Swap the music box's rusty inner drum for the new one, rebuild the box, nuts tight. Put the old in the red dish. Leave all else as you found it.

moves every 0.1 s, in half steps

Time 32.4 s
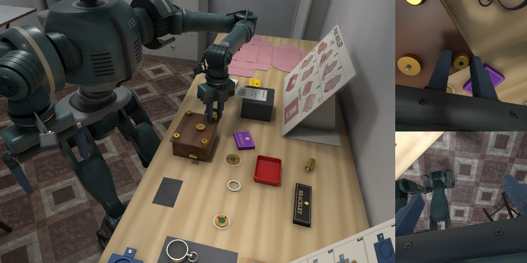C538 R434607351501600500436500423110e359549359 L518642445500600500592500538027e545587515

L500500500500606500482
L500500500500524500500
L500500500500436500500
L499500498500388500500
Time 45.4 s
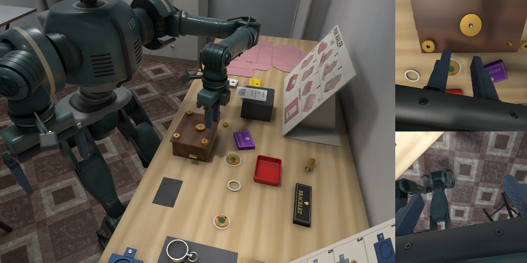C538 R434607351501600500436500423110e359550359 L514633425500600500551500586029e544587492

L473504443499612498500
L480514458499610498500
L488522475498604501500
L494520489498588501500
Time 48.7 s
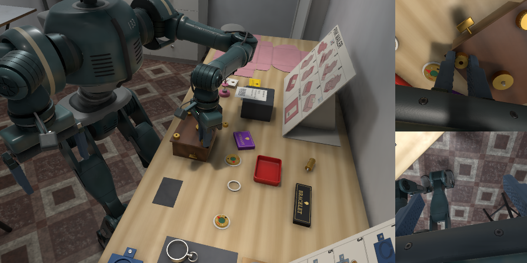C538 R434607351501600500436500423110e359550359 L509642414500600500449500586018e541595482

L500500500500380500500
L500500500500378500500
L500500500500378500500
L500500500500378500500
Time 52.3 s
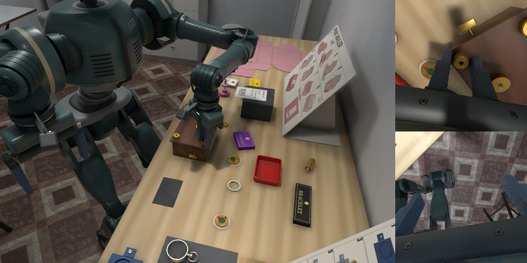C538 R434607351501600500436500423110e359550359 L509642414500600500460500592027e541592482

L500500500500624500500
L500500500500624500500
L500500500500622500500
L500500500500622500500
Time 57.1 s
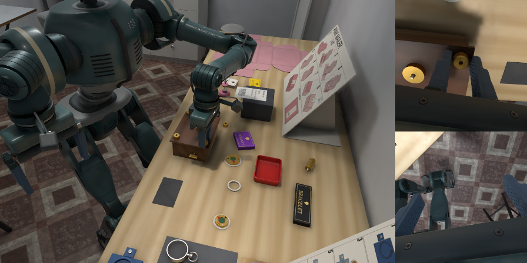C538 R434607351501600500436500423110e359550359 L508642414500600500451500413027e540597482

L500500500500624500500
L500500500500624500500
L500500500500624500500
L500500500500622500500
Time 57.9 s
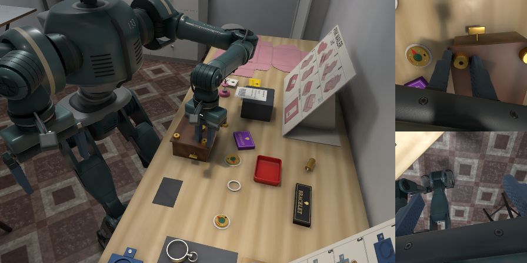C538 R434607351501600500436500423110e359550359 L509642414501600500418501557027e541593482

L500500500501624502500
L500500500500624500500
L500500500500624500500
L500500500500622500500
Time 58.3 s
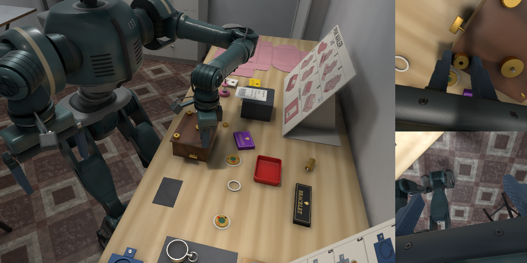C538 R434607351501600500436500423110e359550359 L509642414500600500504500600027e541591482

L500500500500622500500
L500500500500624500500
L500500500500624500500
L500500500500624500500
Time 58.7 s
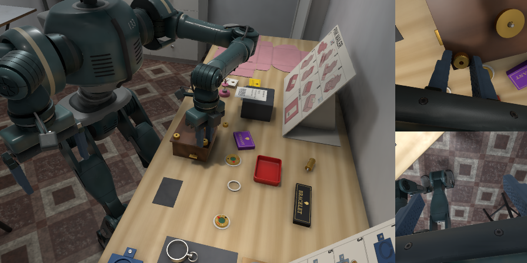C538 R434607351501600500436500423110e359550359 L509642414500600500572500569027e541590482

L500500500500624500500
L500500500500624500500
L500500500500606500482
L500500500500526500500
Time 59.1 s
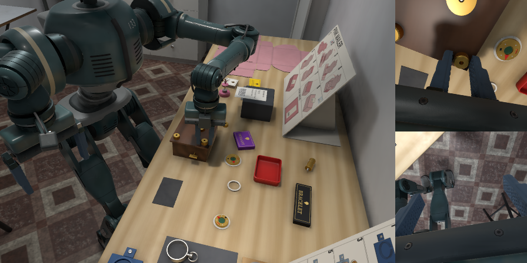C538 R434607351501600500436500423110e359550359 L508642414500600500599500488020e541589482

L500500500500436500500
L500500500500386500500
L500500500500376500500
L500500500500376500500e500498500
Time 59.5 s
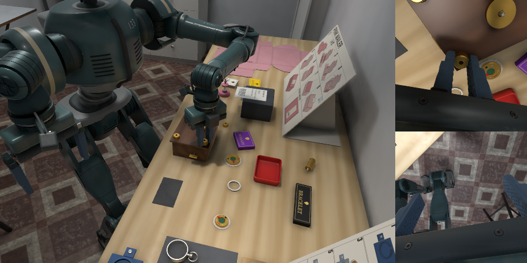C538 R434607351501600500436500423110e359550359 L509642414500600500580500561019e541590482

L500500500500376500500
L500500500500376500500
L500500500500376500500
L500500500500376500500
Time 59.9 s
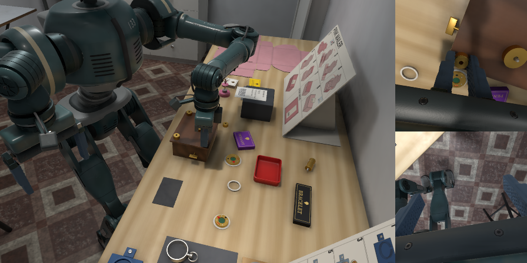C538 R434607351501600500436500423110e359550359 L509642414500600500503500600019e541590482

L500500500500376500500
L500500500500378500500
L500500500500378500500
L500500500500376500500
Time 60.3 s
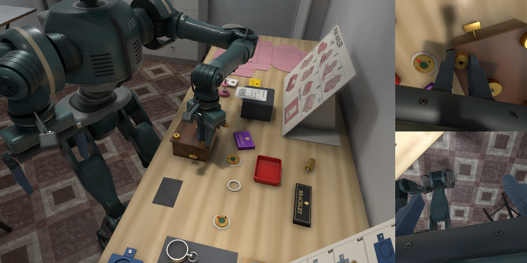C538 R434607351501600500436500423110e359550359 L509641414500600500425500566019e541592482

L500500500500376500500
L500500500500376500500
L500500500500376500500
L500500500500376500500
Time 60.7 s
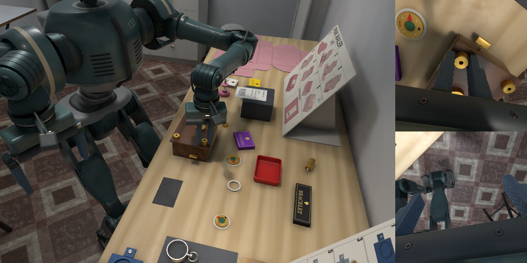C538 R434607351501600500436500423110e359550359 L509641414500600500400500494019e541594482

L500500500500376500500
L500500500500376500500
L500500500500376500500
L502500499500376500500
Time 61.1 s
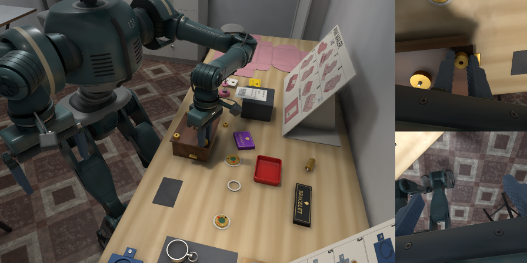C538 R434607351501600500436500423110e359550359 L508641414500600500451500413019e540596482

L502500499500378500500
L502500499500378500500
L502500499500376500500
L502500499500376500500
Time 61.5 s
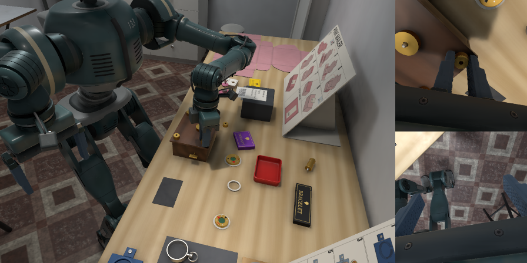C538 R434607351501600500436500423110e359550359 L508641414500600500536500407019e540598482

L500500500500384500500
L500500500500424500500
hold
hold
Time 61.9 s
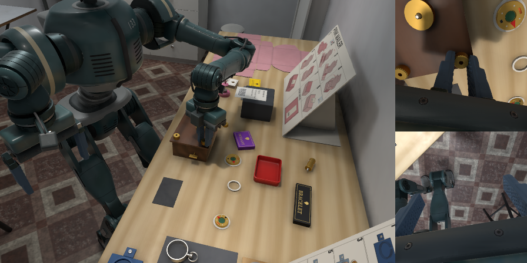C538 R434607351501600500436500423110e359550359 L508641414500600500572500431019e539600482

L500500500500500500500
hold
L500500500500508500510
L500500500500550500509
L500500500500594500500
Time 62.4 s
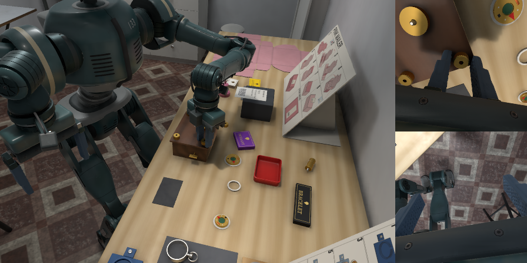C538 R434607351501600500436500423110e359550359 L508641414500600500555500416028e540600482

L500500500500618500500
L501500502500622500500
L500500500500624500500
L500500500500624500500
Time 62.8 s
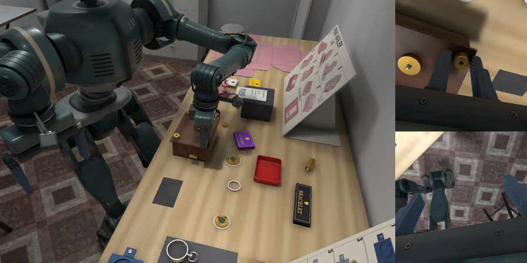C538 R434607351501600500436500423110e359550359 L509641414500600500471500404028e540597482

L500500500500624500500
L500500500500624500500
L500500500500624500500
L500500500500622500500
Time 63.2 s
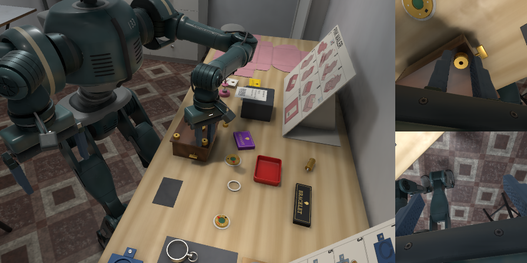C538 R434607351501600500436500423110e359550359 L509641414500600500407500462028e541595482

L500500500500622500500
L500500500500624500500
L500500500500624500500
L500500500498624501500
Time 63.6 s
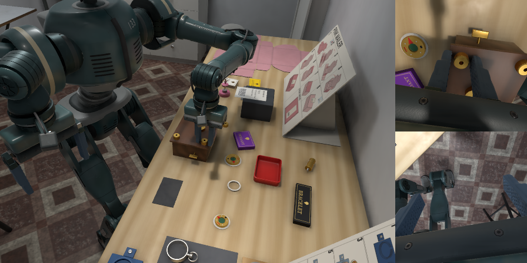C538 R434607351501600500436500423110e359550359 L509641414501600500412500548028e541593482

L500500500501624502500
L500500500500624500500
L500500500500624500500
L500500500500624500500
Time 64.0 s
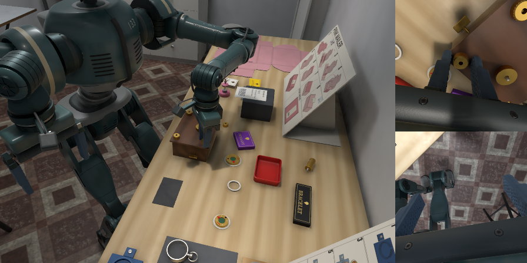C538 R434607351501600500436500423110e359550359 L509641414500600500482500598028e541592482

L500498500500622500500
L500500500500622500500
L500500500500624500500
L500500500500624500500
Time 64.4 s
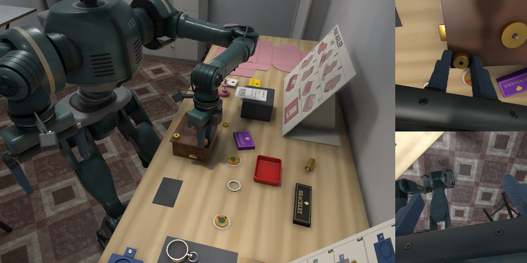C538 R434607351501600500436500423110e359550359 L509641414500600500555500583028e541590482

L500500500500624500500
L500500500500624500500
L500500500500624500500
L502500499500606500482
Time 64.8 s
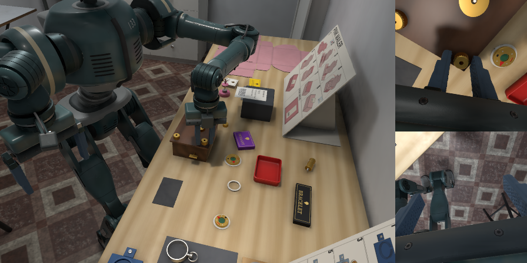C538 R434607351501600500436500423110e359550359 L508641414500600500600500499028e541589482

L500500500500524500500
L500500500500436500500
L500500500500388500500
L500500500500376500500
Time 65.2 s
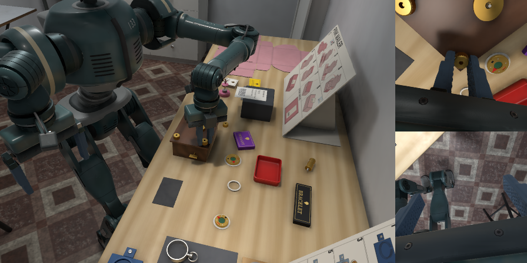C538 R434607351501600500436500423110e359550359 L509641414500600500591500541019e541590482

L500500500500376500500
L500500500500376500500
L500500500500376500500
L500500500500376500500e499500498
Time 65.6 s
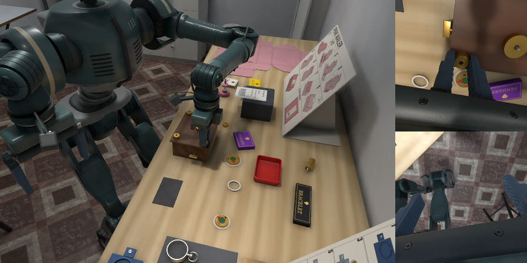C538 R434607351501600500436500423110e359550359 L509641414500600500525500597019e541591482

L500500500500376500500
L500500500500376500500
L500500500500376500500
L500500500500376500500
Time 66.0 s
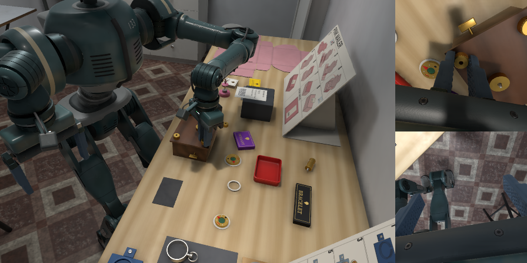C538 R434607351501600500436500423110e359550359 L509641414500600500441500581019e541592482

L500500500500378500500
L500500500500378500500
L500500500500376500500
L500500500500376500500
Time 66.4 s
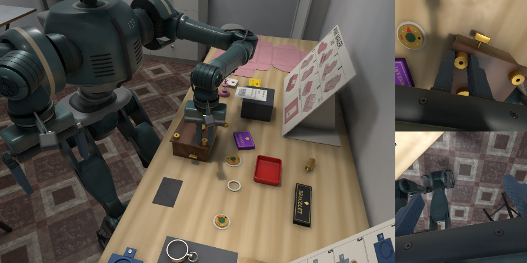C538 R434607351501600500436500423110e359550359 L509641414500600500400500505019e541593482

L500500500500376500500
L500500500500376500500
L500500500500376500500
L500500500500376500500
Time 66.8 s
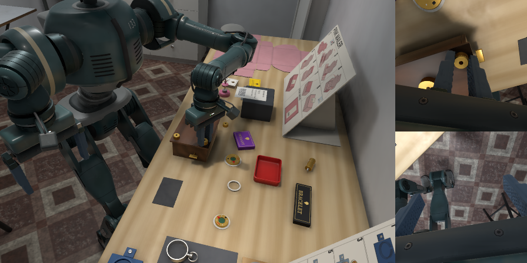C538 R434607351501600500436500423110e359550359 L509641414500600500433500426019e541595482

L500500500500376500500
L500500500500376500500
L500500500500378500500
L500500500500378500500
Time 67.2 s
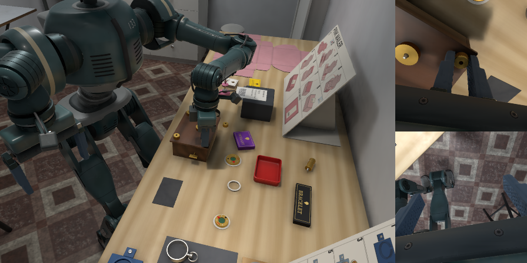C538 R434607351501600500436500423110e359550359 L509641414500600500514500401019e540598482

L500500500500376500500
L500500500500384500500
L500500500500426500500
L500500500500470500500
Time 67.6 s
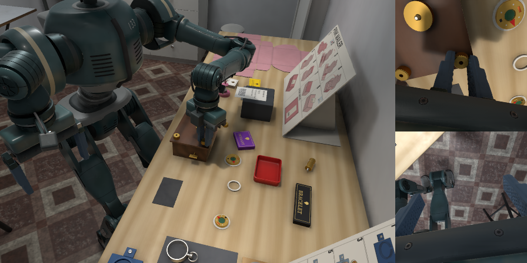C538 R434607351501600500436500423110e359550359 L509641414500600500572500431019e540600481

hold
hold
L500500500500548500510
L500500500500596500508
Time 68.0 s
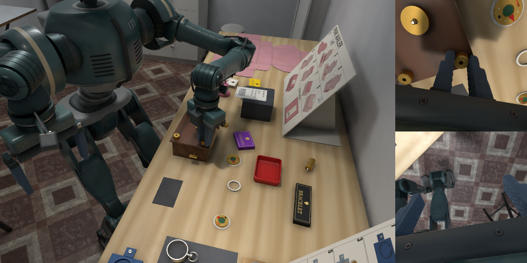C538 R434607351501600500436500423110e359550359 L509641414500600500556500417024e540600481

L500500500500618500500
L500500500500620500500
L502500499500620500500
L500500500500620500500
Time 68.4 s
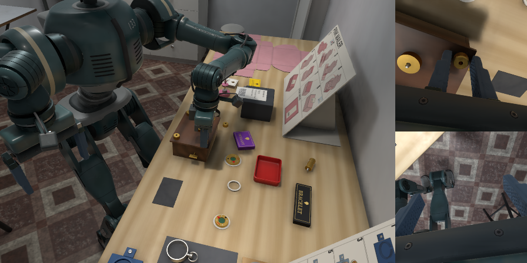C538 R434607351501600500436500423110e359550359 L509641414500600500474500403027e540597482

L500500500500620500500
L500500500498620501500
L500500500500620500500
L500500500500620500500
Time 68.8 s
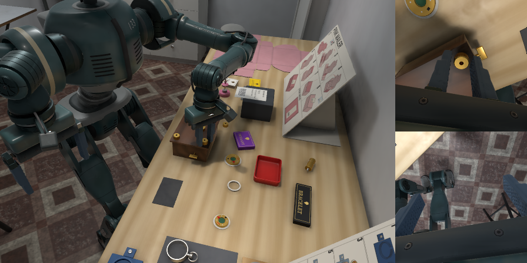C538 R434607351501600500436500423110e359550359 L509641414500600500410500457027e541595482

L500500500500620500500
L500500500500620500500
L500500500500620500500
L500500500500620500500
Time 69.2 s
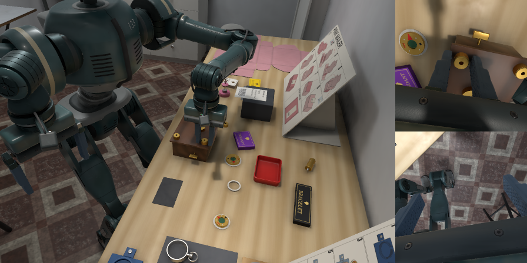C538 R434607351501600500436500423110e359550359 L509641414501600500405500530027e541593482

L500500500500620500500
L500500500500620500500
L500500500500620500500
L500500500501620502500
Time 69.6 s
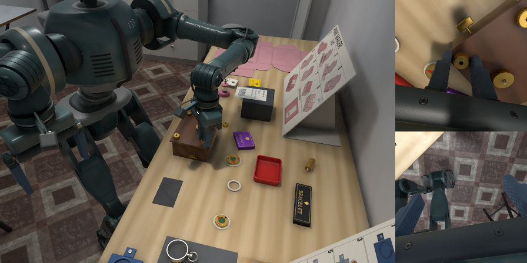C538 R434607351501600500436500423110e359550359 L509641414500600500471500596027e541592482

L500498500501620502500
L500500500500618500500
L500500500500620500500
L500500500500620500500
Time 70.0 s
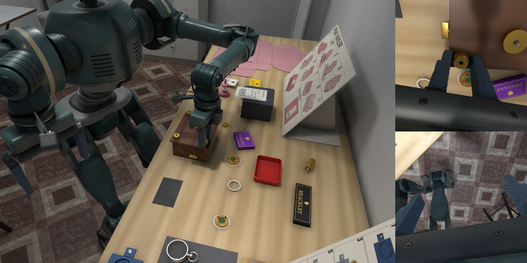C538 R434607351501600500436500423110e359550359 L509641414500600500544500590027e541591482

L500500500500620500500
L500500500500604500482
L500500500500524500500
L500500500500438500500
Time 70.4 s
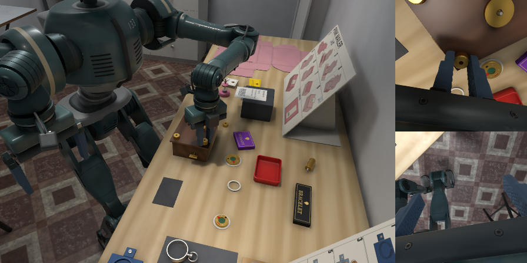C538 R434607351501600500436500423110e359550359 L509641414500600500583500556019e541590482

L500500500500390500500
L500500500500380500500e500498500
L500500500500380500500
L500500500500380500500
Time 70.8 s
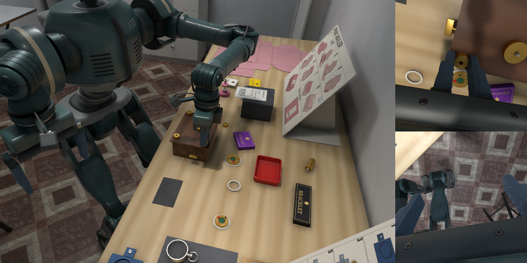C538 R434607351501600500436500423110e359550359 L509641414500600500513500599019e541590482

L500500500500380500500
L500500500500380500500
L500500500500380500500
L500500500500382500500
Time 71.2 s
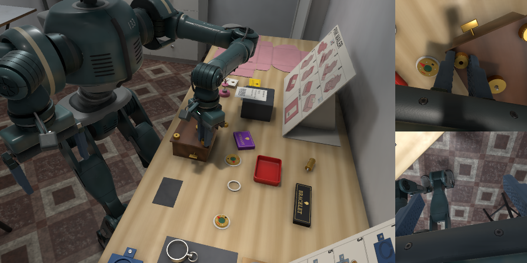C538 R434607351501600500436500423110e359550359 L509641414500600500434500575019e541591482

L500500500500382500500
L500500500500380500500
L500500500500380500500
L500500500500380500500
